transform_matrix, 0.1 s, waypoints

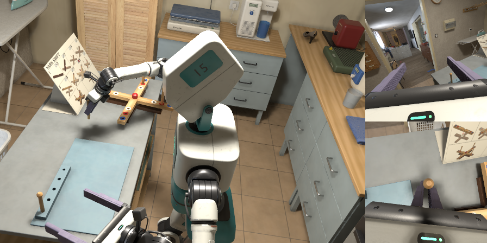R 549 -365 137, 40 -18 -90, -41 -91 0, 13. L 417 404 405, 90 -44 -7, -44 -89 -10, 128. Base. Camera 223 953 1151, -7 -79 -61, -99 -1 13
right matrix: 0.819 -0.410 0.402 0.549 -0.370 -0.912 -0.176 -0.365 0.438 -0.004 -0.899 0.137; gripper: 0.013
left matrix: 0.021 -0.440 0.898 0.417 -0.116 -0.893 -0.435 0.404 0.993 -0.095 -0.070 0.405; gripper: 0.128
base: 0.000 0.000 0.000

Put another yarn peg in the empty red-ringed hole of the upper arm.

right matrix: 0.804 -0.452 0.387 0.538 -0.404 -0.892 -0.203 -0.445 0.437 0.006 -0.900 0.140; gripper: 0.000
left matrix: 0.021 -0.440 0.898 0.417 -0.117 -0.893 -0.435 0.404 0.993 -0.096 -0.070 0.406
